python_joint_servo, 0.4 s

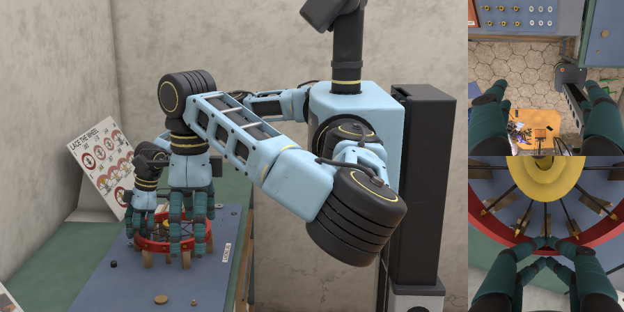R joints 82 32 -100 82 -104 64 113, 574 -129 90, 23 7 -97, -51 86 -6, 0, tips 19 -7 130, 19 7 129, -19 5 129, -19 -5 129. L joints 98 88 -71 127 -72 111 -47, 331 340 334, 0 0 -100, 0 -100 0, 112, tips 19 66 131, 19 -66 131, -19 -66 131, -19 66 131. Torso joints 755. Base. Camera 202 1058 683, 8 -95 -30, -100 -8 -2
right.servo_j([1.432, 0.554, -1.739, 1.429, -1.811, 1.116, 1.979])
right.gripper.move(0.000)
right.move_thumb(0.019, -0.007, 0.130)
right.move_index(0.019, 0.007, 0.129)
right.move_middle(-0.019, 0.005, 0.129)
right.move_ring(-0.019, -0.005, 0.129)
left.servo_j([1.716, 1.540, -1.238, 2.224, -1.264, 1.942, -0.828])
left.gripper.move(0.112)
left.move_thumb(0.019, 0.066, 0.131)
left.move_index(0.019, -0.066, 0.131)
left.move_middle(-0.019, -0.066, 0.131)
left.move_ring(-0.019, 0.066, 0.131)
torso.move(0.755)
base.move(0.000, 0.000, 0.000)

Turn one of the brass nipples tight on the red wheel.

right.servo_j([1.501, 0.382, -1.931, 1.523, -2.180, 1.300, 2.172])
right.move_thumb(0.019, 0.006, 0.123)
right.move_index(0.019, -0.013, 0.118)
right.move_middle(-0.019, -0.014, 0.118)
right.move_ring(-0.019, 0.013, 0.118)
